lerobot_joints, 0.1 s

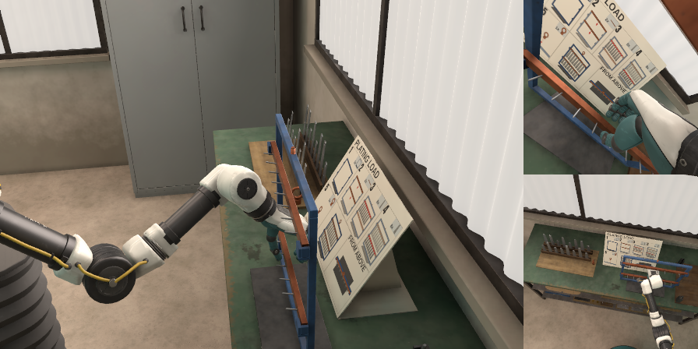R joints 37 18 80 0 -83 19, 592 -410 944, -4 -5 -100, 90 -44 -1, 28, tips 15 25 124, 21 68 125, 4 68 125, -13 69 122, -27 71 109. Torso joints 367. Base. Camera -43 -1105 1681, 55 68 -49, 76 -64 -3
{"j1.pos": 37.2, "j2.pos": 17.6, "j3.pos": 80.2, "j4.pos": -0.3, "j5.pos": -83.5, "j6.pos": 19.0, "grip.pos": 29, "thumb_x.pos": 15.2, "thumb_y.pos": 24.8, "thumb_z.pos": 124.1, "index_x.pos": 20.9, "index_y.pos": 68.0, "index_z.pos": 125.2, "middle_x.pos": 3.6, "middle_y.pos": 68.0, "middle_z.pos": 125.1, "ring_x.pos": -12.6, "ring_y.pos": 69.0, "ring_z.pos": 121.7, "little_x.pos": -27.5, "little_y.pos": 70.7, "little_z.pos": 108.9, "t1.pos": 366.9, "forward.pos": 0.0, "left.pos": 0.0, "turn_left.pos": 0.0}

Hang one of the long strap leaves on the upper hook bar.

{"j1.pos": 36.1, "j2.pos": 17.5, "j3.pos": 87.0, "j4.pos": -1.3, "j5.pos": -88.7, "j6.pos": 21.3, "grip.pos": 30, "thumb_x.pos": 15.4, "thumb_y.pos": 25.0, "thumb_z.pos": 124.1, "index_x.pos": 21.0, "index_y.pos": 68.5, "index_z.pos": 125.2, "middle_x.pos": 3.6, "middle_y.pos": 68.1, "middle_z.pos": 125.0, "ring_x.pos": -12.4, "ring_y.pos": 68.3, "ring_z.pos": 121.7, "little_x.pos": -27.4, "little_y.pos": 71.1, "little_z.pos": 108.9, "t1.pos": 366.9, "forward.pos": -0.2, "left.pos": -0.1, "turn_left.pos": 0.0}
